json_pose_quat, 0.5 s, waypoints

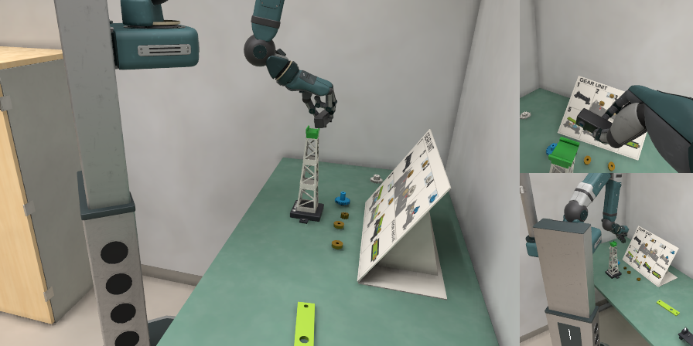R 453 -132 1085, 41 18 -89, 65 -74 15, 10, tips 16 29 124, 15 63 125, 7 45 63. Base. Camera -127 -1017 1355, 38 84 -39, 91 -41 2
{"arm": {"position": [0.453, -0.132, 1.085], "rotation": [0.009, -0.905, -0.358, -0.230], "gripper": 0.010, "thumb": [0.016, 0.029, 0.124], "index": [0.015, 0.063, 0.125], "middle": [0.007, 0.045, 0.063]}, "base": [0.000, 0.000, 0.000]}

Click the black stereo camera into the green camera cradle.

{"arm": {"position": [0.461, -0.075, 1.073], "rotation": [0.075, -0.892, -0.412, -0.173], "gripper": 0.000, "thumb": [0.018, 0.049, 0.118], "index": [0.018, 0.045, 0.119]}, "base": [0.000, 0.000, 0.001]}
